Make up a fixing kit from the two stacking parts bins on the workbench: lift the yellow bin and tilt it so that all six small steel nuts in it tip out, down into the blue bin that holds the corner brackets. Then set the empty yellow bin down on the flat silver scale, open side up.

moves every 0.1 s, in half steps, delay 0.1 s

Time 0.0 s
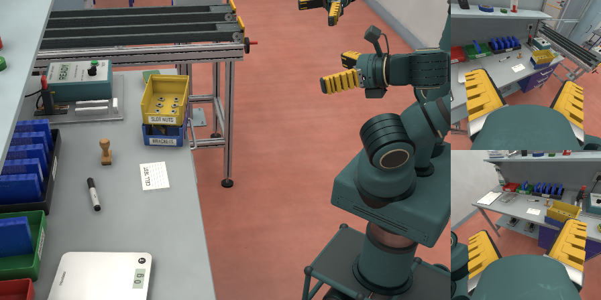C536 R570650626423530444440493579087e682608624 L564636506417529547548497588087e680637519

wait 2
L497502501498502499500
L493502502492502499500
L489504502488504498500
L484506503484506497500
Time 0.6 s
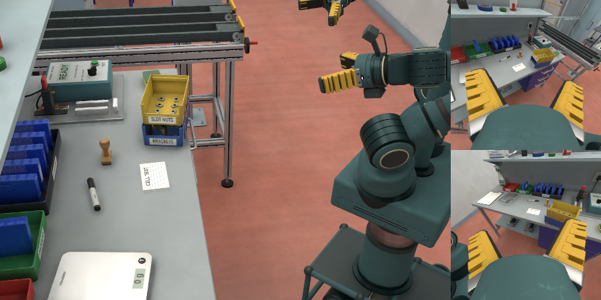C536 R570650626423530444439493579087e682608624 L563637506417531546549500587087e679636518

L480508504480508497500
L477510505474510495500
L472512507470514494500
L469514510468516495500
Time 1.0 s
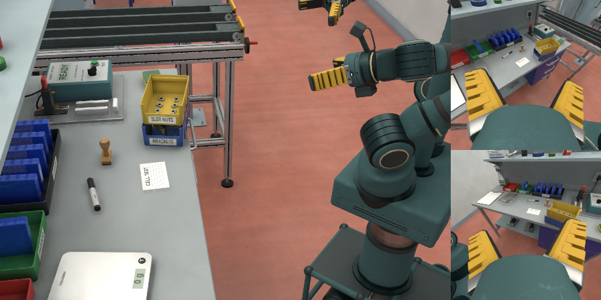C536 R570650626423529444439493579087e682608624 L559639507422542546555512583087e675632516

L465516509463520496500
L460518511459524496500e452460485
L457520515455528495500
L454522516453530494500
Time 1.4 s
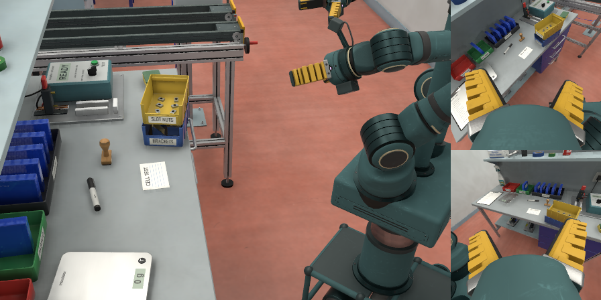C536 R570650626423529444440493579087e682608624 L551642509430557544568531567087e667624512

L452522517451534496500
L449524518451538496500
L445526523451544496500
L441528528450548497500
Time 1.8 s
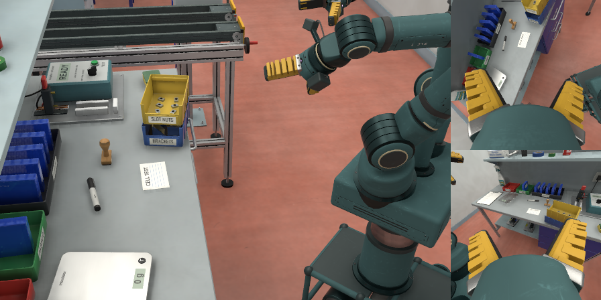C536 R570650626423529444440493579087e682608624 L540647513444574537583547532087e653616508

L438528531450552497500e414466487
L438528533449556499500e408470491
L437530540451560500500e406476490
L435532545453564501500e400480490
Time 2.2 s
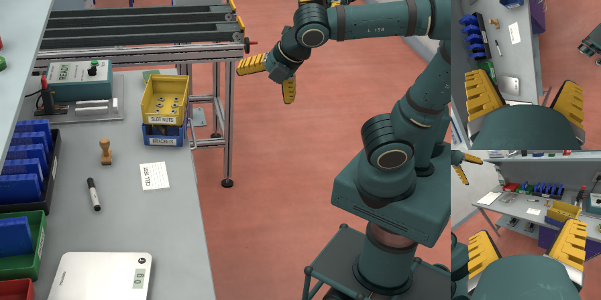C536 R570650626423529444440493579087e682608624 L527653520458587526585548479087e635609504

L434534549455564501500e401484493
L433536557457568502500e395490497
L436536562461570503500e396496500
L436538569463572504500e397502504
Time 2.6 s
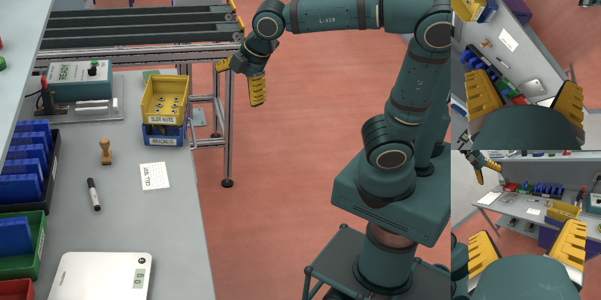C536 R570650626423530444440493579087e682608624 L513661531468594514561532428087e613605503

L439538572465570503500
L443540578469572504500
L445540585470572507500
L449540590474572508500
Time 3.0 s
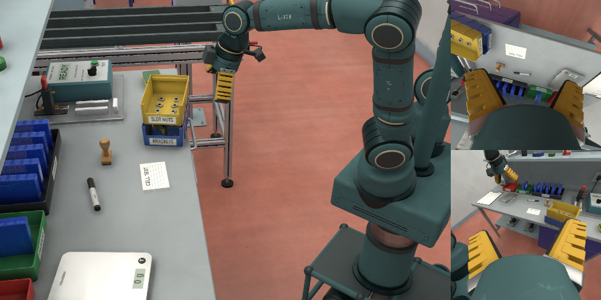C536 R570650626423530444440493579087e682608624 L500669547471596507513511402087e590607504

L455540592477570507500
L459540594478570507500e409532523
L463540593482566509500e414538523
L468540593484564509500e419540525
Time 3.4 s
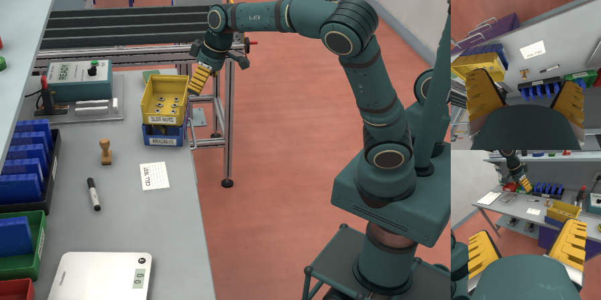C536 R570650626423530444440493579087e682608624 L491677567470595505462493408087e570613509

L473538595486560510500e426542529
L480534595490558509500e430542531
L484532588492552510500e441542528
L488532583492550510500e443544529
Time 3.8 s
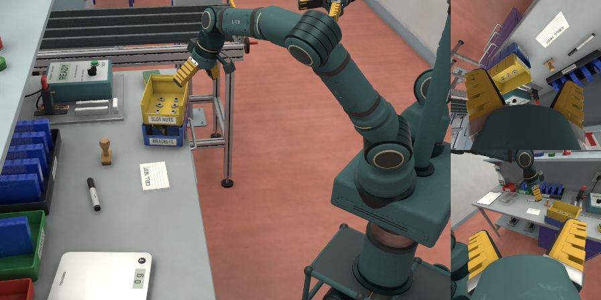C536 R570650626423530444440493579087e682608624 L485685587467594510427482434087e554622515

L490530577495546509500e450542529
L493526574497542509500e456540529
L496526571497538509500e460540529
L498522561497534509500e465538526
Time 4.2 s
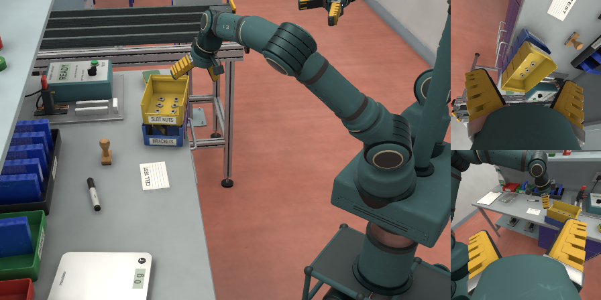C536 R570650626423530444440493579087e682608624 L483691603466592517411474461087e542631521

L498520554497530508500e469536523
L500518549500526506500e474532521
L502516543500522506500e479528518
L500514536500518506500e484524516
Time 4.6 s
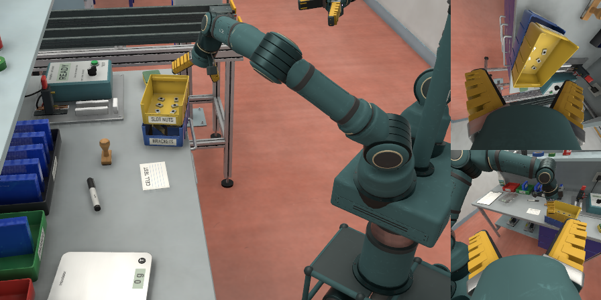C536 R570650626423530444440493579087e682608624 L483696615465591523407469482087e536639527

L500510530501516504500e487520514
L501508522499512504500e488516509
L501506515499508502500
L499504508
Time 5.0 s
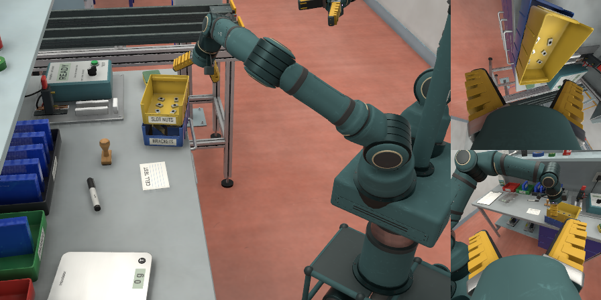C536 R570650626423530444439493579087e682608624 L483698620465590526406466492087e533643530

hold
L500500500
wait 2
L494524506500502500470
L485548514
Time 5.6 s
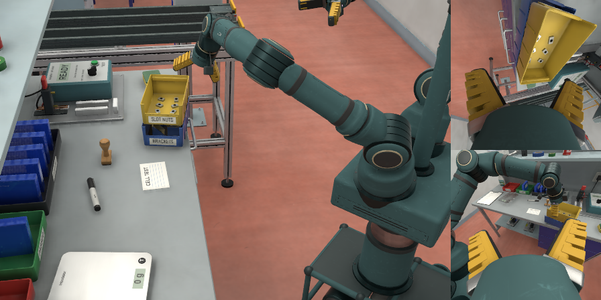C536 R570650626423530444439493579087e682608624 L483698621465590527406466493087e532644530

L478566520500500500500
L476568521
L479560518
L483548513e486534516
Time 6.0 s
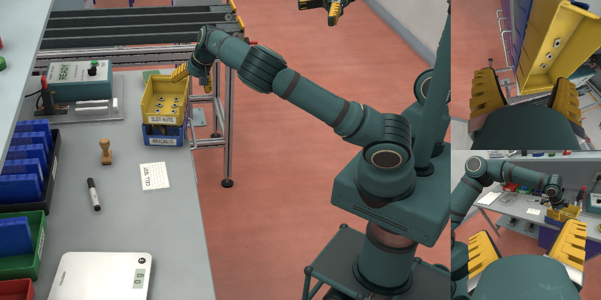C536 R570650626423530444440493579087e682608624 L479710625466590527406466493067e528651535

L485538512e487532512
L488532509
L492518506
hold
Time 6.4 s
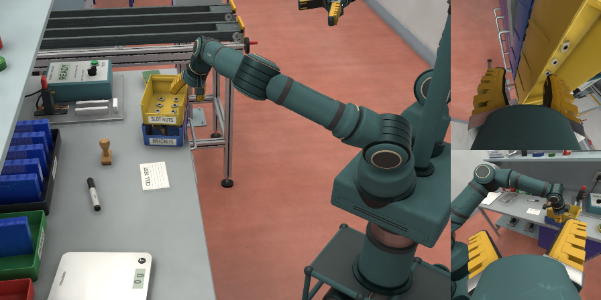C536 R570650626423530444440493579087e682608624 L476719627465590527406466493059e526657538

hold
L501500498500500500460
L500500500500500500460
L500500500500500500460
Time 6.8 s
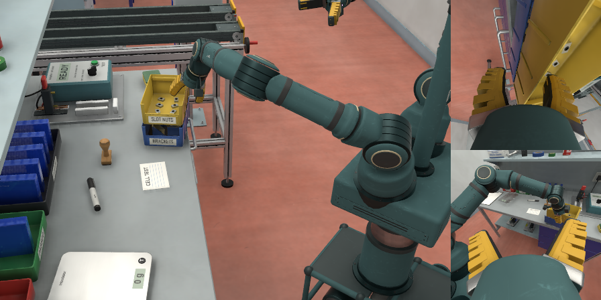C536 R570650626423530444439493579087e682608624 L476720627465590527406466493059e525658539

L502500501500500500460
L500500500500500500462
hold
L500500500
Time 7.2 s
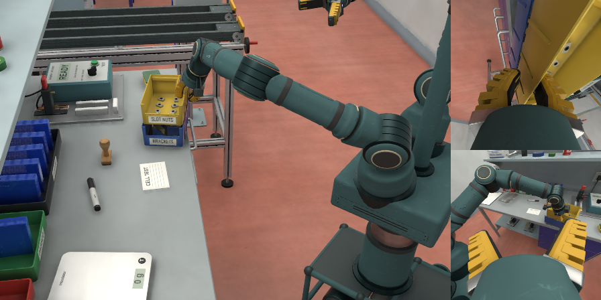C536 R570650626423530444439493579087e682608624 L476720627465590527406466493017e526658539

hold
L500498500
L500490500
L500478500
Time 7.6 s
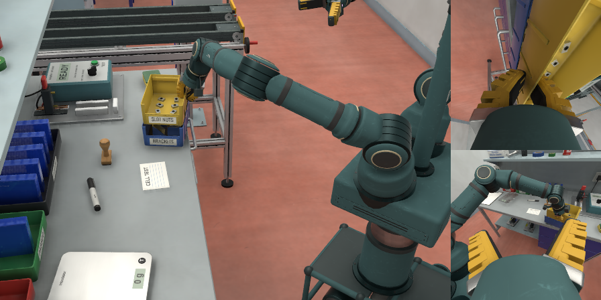C536 R570650626423530444439493579087e682608624 L476720627466590527406466493002e526658539

L502462501
L500454500
L500466500
hold
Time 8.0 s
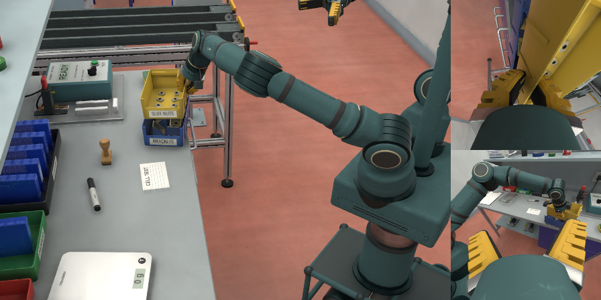C536 R570650626423529444439493579087e682608624 L476712627466590527406466493002e527655538

hold
L500498500501500503500
L502498501
hold
L500498500497502503500
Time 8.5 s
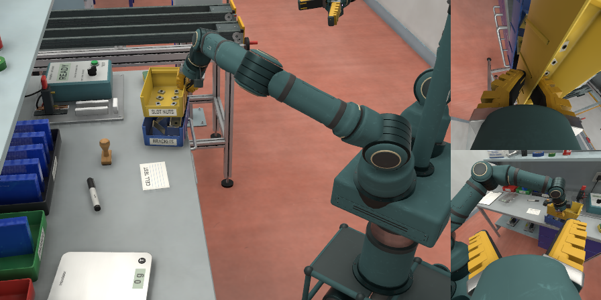C536 R570650626423530444439493579087e682608624 L476712627465590527406466493002e527654538

L496492492492506506500
L493488485485510512500
L488482475479514518500
L483482469474514521500
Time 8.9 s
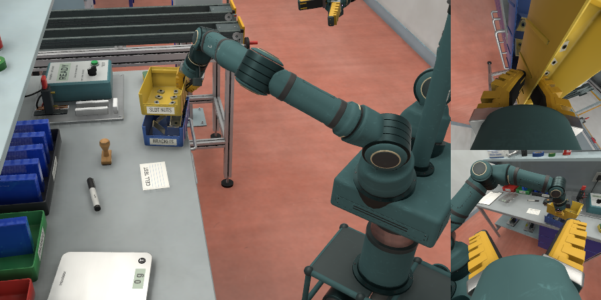C536 R570650626423530444439493579087e682608624 L475711626463590524407462499002e528653539

L481482468473512522500
L480482467472512524500e508486501
L479484469472512524500e508488503
L479488469471510524500e509486505
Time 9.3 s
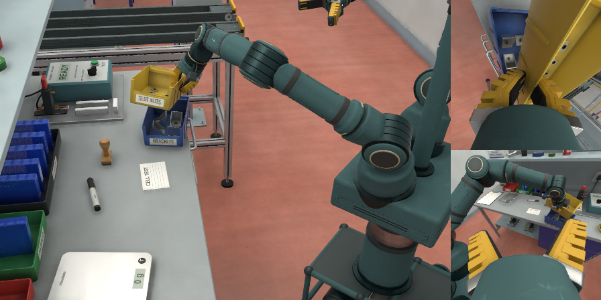C536 R570650626423530444439493579087e682608624 L471707619451586510415449517002e530649539

L478488471472508524500
L480490472472508526500
L480494472472508526500
L480494472472508526500
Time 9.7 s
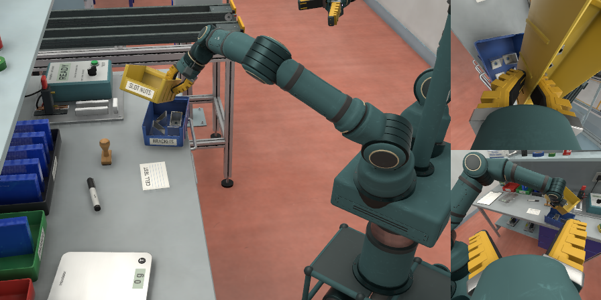C536 R570650626423530444439493579087e682608624 L466705613437577497427441534002e532646540

L481494474470508526500
L483496477470508526500
L484498480472506526500
L486502480472506526500
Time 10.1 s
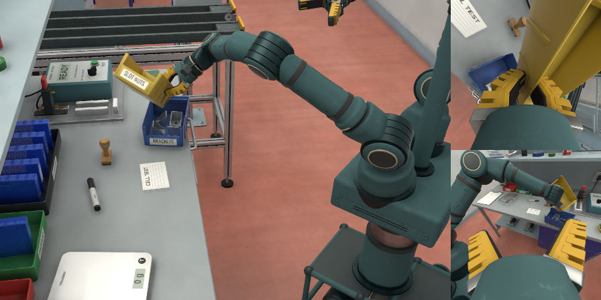C536 R570650626423530444439493579087e682608624 L462704607423563486440438551002e533644542

L490502482471506524500e498508512
L491502484471506524500
L491502484472504524500
L495504490472504526500
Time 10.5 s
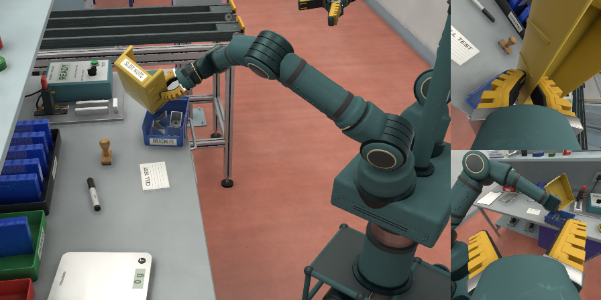C536 R570650626423530444439493579087e682608624 L459705603413544478454442567002e533646545

L499506496470502526500
L502506501470502526500
L506504506470502526500
L511502510471502524500
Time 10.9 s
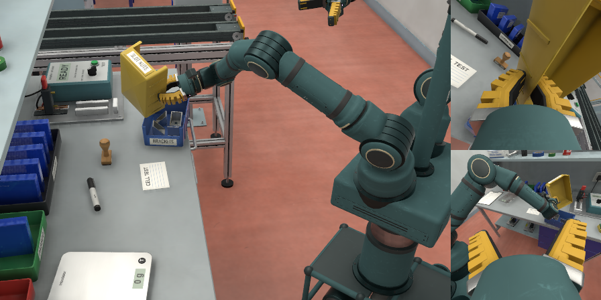C536 R570650626423530444439493579087e682608624 L459706602406522473465450579002e533648551

L514500513473500522500e499522534
L514498515476500521500
L512498515476498519500
L512498515479498518500
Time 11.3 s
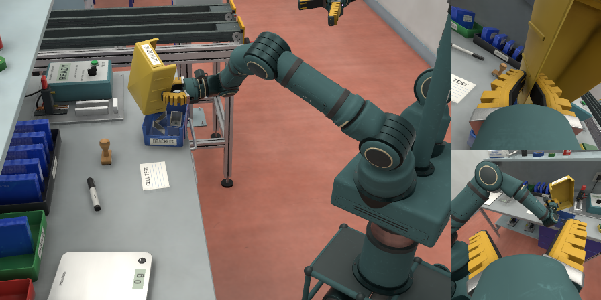C536 R570650626423530444439493579087e682608624 L461706605404501471473463589002e533652558

L511498517479498518500
L512498515479498518500
L514498515479498518500
L512500515481498517500
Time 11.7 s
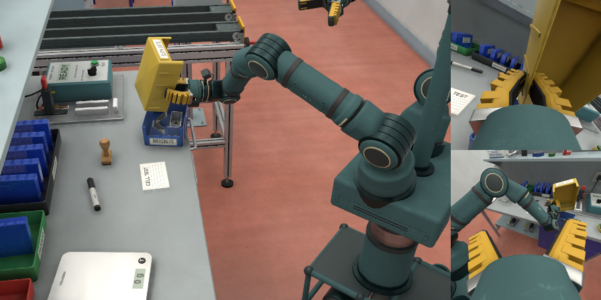C536 R570650626423530444439493579087e682608624 L464706608406484471476475594001e535656565

L510498514484498516500e514512532
L509500510488498511500e515508531
L506498506494500506500
hold
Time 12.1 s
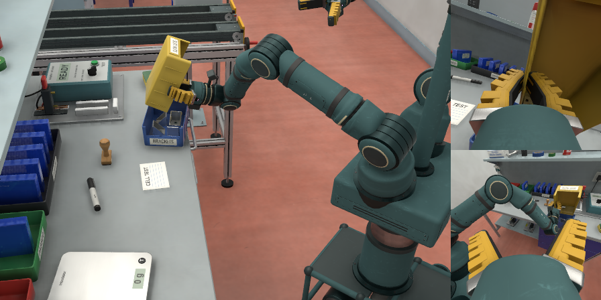C536 R570650626423530444439493579087e682608624 L466706611408471473477484596002e537659572

hold
hold
hold
hold
